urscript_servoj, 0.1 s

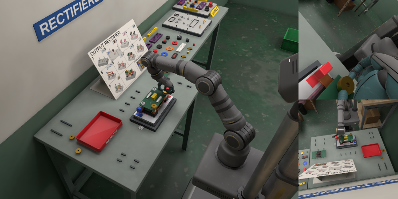R joints 16 40 10 61 -14 110 166, 473 -113 102, 11 1 -99, -99 -10 -11, 11, tips 14 22 91, 15 55 92, 5 38 53. Torso joints 421. Base. Camera 65 777 1032, 35 -62 -71, -87 -49 0
servoj([0.2803, 0.6963, 0.1692, 1.0586, -0.2362, 1.9169, 2.9039])
rq_move(219)
set_thumb([0.014, 0.022, 0.091])
set_index([0.015, 0.055, 0.092])
set_middle([0.005, 0.038, 0.053])
set_torso([0.421])
set_base([0.000, 0.000, 0.0000])

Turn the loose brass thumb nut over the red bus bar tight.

servoj([0.2578, 0.6720, 0.1836, 1.0991, -0.3385, 1.8999, 2.7319])
rq_move(216)
set_thumb([0.014, 0.021, 0.091])
set_index([0.015, 0.056, 0.092])
set_middle([0.005, 0.037, 0.053])
set_base([0.000, 0.000, 0.0001])
